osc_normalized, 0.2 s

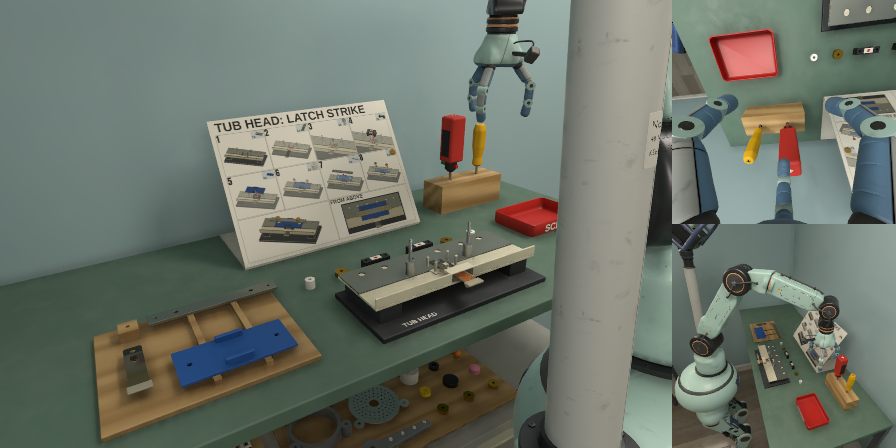R 481 -262 254, 4 0 -100, 59 80 2, 108, tips 0 -65 147, 52 30 146, -53 30 147. Base. Camera -227 493 422, 82 -43 -39, -48 -88 -4

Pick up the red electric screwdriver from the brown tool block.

[0.272, -0.003, 0.070, -0.002, 0.011, 0.002, -0.26, 0.000, 0.041, -0.001, -0.048, -0.024, -0.001, 0.044, -0.022, -0.001, 0.000, 0.000, 0.000]
